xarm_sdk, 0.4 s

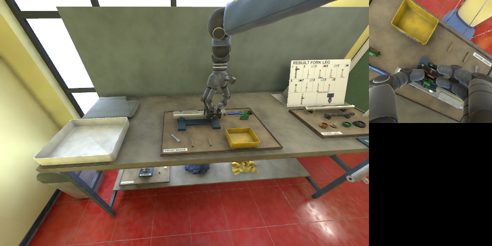R 689 -140 131, -24 -3 -97, -54 83 11, 26, tips 0 -25 159, 15 23 160, -15 24 160. Base. Camera 141 -1 485, 77 3 -64, 4 -100 0
arm.set_servo_cartesian([689.2, -139.5, 131.0, 173.7, -12.3, -145.7])
arm.set_gripper_position(143)
arm.move_thumb(0.0, -24.6, 158.9)
arm.move_index(15.2, 23.4, 160.3)
arm.move_middle(-15.2, 23.5, 160.2)
base.move(0.0, 0.0, 0.0)

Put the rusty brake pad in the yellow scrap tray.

arm.set_servo_cartesian([688.3, -139.2, 119.1, 173.7, -12.2, -145.6])
arm.move_index(15.2, 23.3, 160.4)
arm.move_middle(-15.2, 24.0, 160.3)
base.move(0.0, -0.1, 0.0)
